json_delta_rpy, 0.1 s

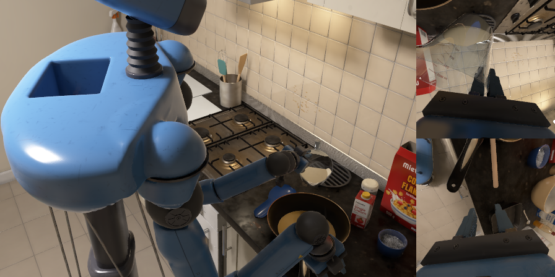R 473 -151 185, 39 10 -91, 82 40 40, 42. L 535 330 221, 63 68 -38, -60 74 30, 12. Base. Camera 108 -810 1066, 6 84 -55, 100 -8 -2

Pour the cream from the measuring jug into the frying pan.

{"left": {"position": {"x": -2.2, "y": -4.9, "z": -2.1}, "rotation": {"roll": 3.6, "pitch": -1.4, "yaw": 0.0}, "grip": 0.00}}
